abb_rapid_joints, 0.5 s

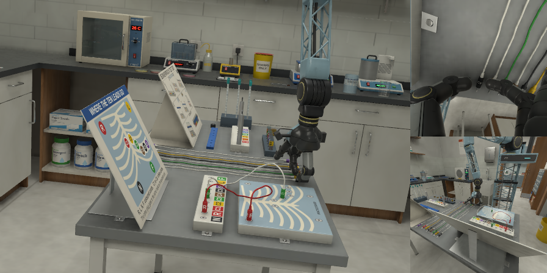R joints 56 76 10 118 36 -24 -1, 368 -338 821, 0 -12 -99, 5 -99 12, 24, tips 0 -24 158, 30 125 157, 0 23 160, -30 124 157. Torso joints 829. Camera 908 1138 1298, -15 -96 -24, -99 13 9
MoveAbsJ [56.1,76.1,10.4,118.0,36.2,-24.2,-1.4], vmax, fine, tool0;
g_MoveTo 23.8;
Set_thumb [0.0,-24.4,157.7];
Set_index [30.3,124.9,156.8];
Set_middle [0.0,22.7,160.3];
Set_ring [-30.3,124.4,156.5];
Set_torso [828.5];

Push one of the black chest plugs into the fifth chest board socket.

MoveAbsJ [55.9,78.2,10.6,116.8,35.4,-25.2,-1.0], vmax, fine, tool0;
g_MoveTo 24.0;
Set_thumb [0.0,-24.6,157.7];
Set_index [30.3,125.1,156.6];
Set_middle [0.0,22.7,160.2];
